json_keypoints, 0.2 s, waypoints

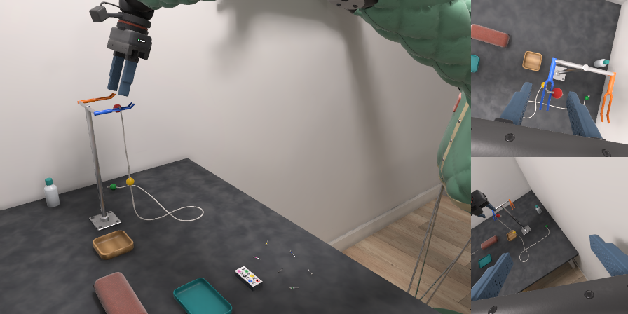R 801 -70 1345, 58 49 -66, 56 -82 -11, 110. L 907 389 1146, 20 29 -93, 82 -58 0, 50. Camera 403 1132 1353, 28 -87 -40, -95 -30 0
{"right": {"points": [732.0, -128.6, 1424.0, 764.6, -17.1, 1352.4, 837.8, -123.5, 1337.9]}, "left": {"points": [882.0, 354.4, 1258.3, 935.2, 369.1, 1146.2, 877.9, 409.4, 1146.1]}}

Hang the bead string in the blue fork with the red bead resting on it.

{"right": {"points": [731.3, -129.1, 1424.3, 763.9, -17.5, 1352.8, 837.2, -123.9, 1338.3]}, "left": {"points": [873.7, 342.5, 1295.5, 927.0, 357.3, 1183.4, 869.6, 397.7, 1183.4]}}
